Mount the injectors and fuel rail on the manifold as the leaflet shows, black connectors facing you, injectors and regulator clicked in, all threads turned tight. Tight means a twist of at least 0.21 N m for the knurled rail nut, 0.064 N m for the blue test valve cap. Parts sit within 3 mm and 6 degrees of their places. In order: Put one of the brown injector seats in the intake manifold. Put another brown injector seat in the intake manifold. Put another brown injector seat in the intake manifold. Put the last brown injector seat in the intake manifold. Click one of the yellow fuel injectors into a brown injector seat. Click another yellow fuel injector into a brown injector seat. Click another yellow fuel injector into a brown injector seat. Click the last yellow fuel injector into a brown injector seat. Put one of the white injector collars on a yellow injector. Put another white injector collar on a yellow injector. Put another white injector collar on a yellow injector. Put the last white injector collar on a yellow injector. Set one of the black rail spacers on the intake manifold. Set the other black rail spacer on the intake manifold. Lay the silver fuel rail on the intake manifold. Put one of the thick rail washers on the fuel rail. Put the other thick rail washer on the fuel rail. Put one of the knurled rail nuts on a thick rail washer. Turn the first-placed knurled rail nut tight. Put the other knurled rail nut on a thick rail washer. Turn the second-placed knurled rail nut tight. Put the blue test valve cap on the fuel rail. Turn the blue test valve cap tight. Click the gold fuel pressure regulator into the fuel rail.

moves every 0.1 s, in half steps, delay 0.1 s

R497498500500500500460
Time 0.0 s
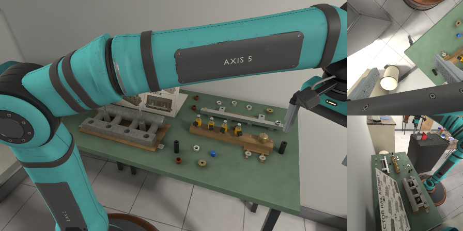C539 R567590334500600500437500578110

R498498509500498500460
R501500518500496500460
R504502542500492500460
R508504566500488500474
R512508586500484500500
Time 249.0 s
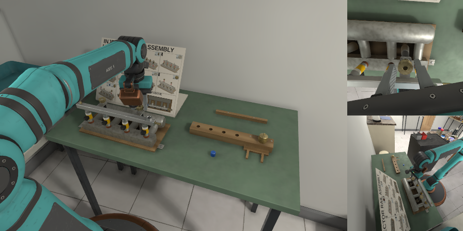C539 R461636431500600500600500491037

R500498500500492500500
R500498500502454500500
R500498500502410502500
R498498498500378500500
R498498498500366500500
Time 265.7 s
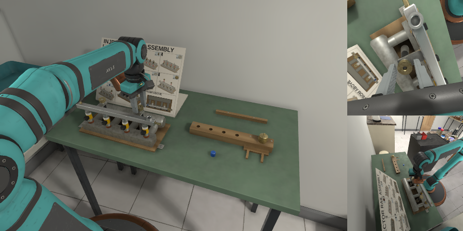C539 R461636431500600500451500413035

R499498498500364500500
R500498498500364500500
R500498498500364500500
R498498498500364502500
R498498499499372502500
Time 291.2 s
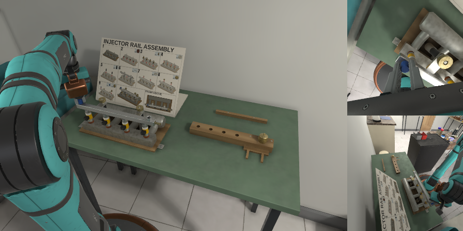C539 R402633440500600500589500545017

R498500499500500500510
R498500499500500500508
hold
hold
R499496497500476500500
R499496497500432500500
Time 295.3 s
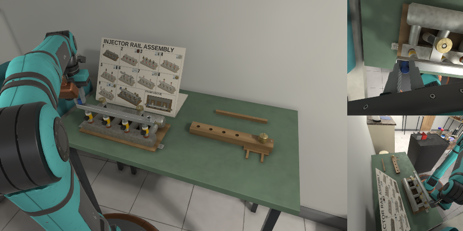C539 R402633441500600500600500501017

R500498498500568500500
R500498498500608500500
R500498498500630500500
R499496498500636500500
R498496497500636500500
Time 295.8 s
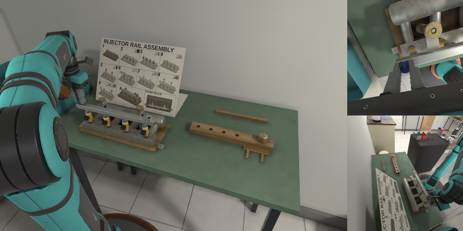C539 R402633440500600500587500450017

R497496497500636500500
R498496499500636500500
R498496499502636501500
R498496498502636500500
R498496498500636500500
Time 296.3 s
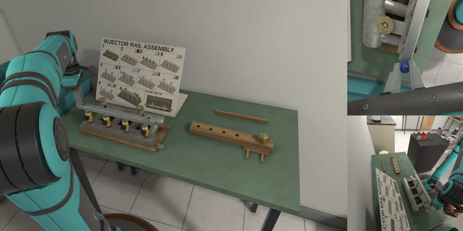C539 R402634440500600500500500400017

R498496498500636500500
R497496499500636500500
R497496500502636499500
R499496499501636499500
R498496499501636498500
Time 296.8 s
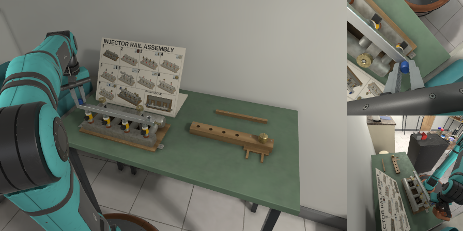C539 R402634440500600500414500449017

R498496499500636500500
R498496500500636498500
R500496500502636498500
R500496500501636498500
R500496500502636499500
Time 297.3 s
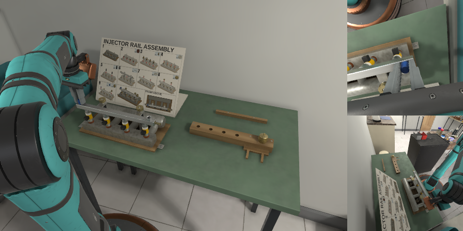C539 R402634440500600500413500548017

R500496500502636499500
R500496500500636500500
R500496500500636500500
R500496498500636500500
R500496498500636498500
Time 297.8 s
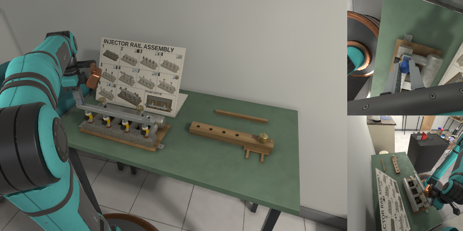C539 R402634440500600500498500600017

R500496498500636498500
R499496498500636500500
R501496497500612500500
R500494497500568500500
hold
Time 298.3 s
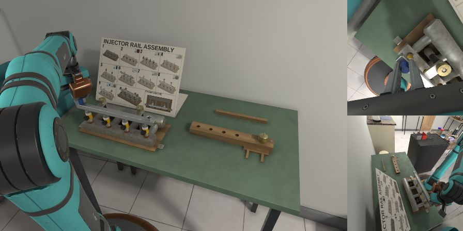C539 R402634440500600501583500555017

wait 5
R499492497
hold
hold
R499492497500500500510
R499494497500492500508
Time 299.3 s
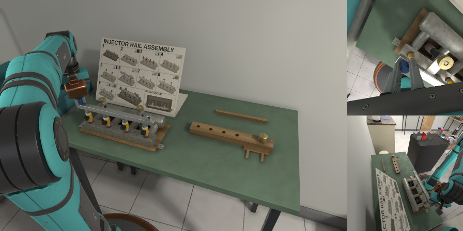C539 R402634441500600500589500545019

R499496497500454500500
R501500498500410500500
R501500498500378500500
R500498497500366500500
R500498497500364500500
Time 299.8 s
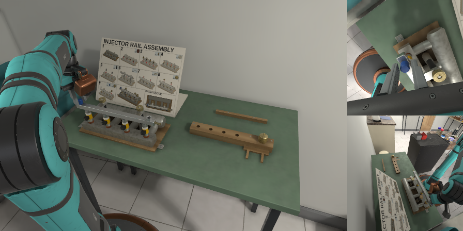C539 R402633440500600500554500584025

R498498496500364500500
R499498498500364500500
R498498498500364500500
R500498498500364500500
R499498497502364501500
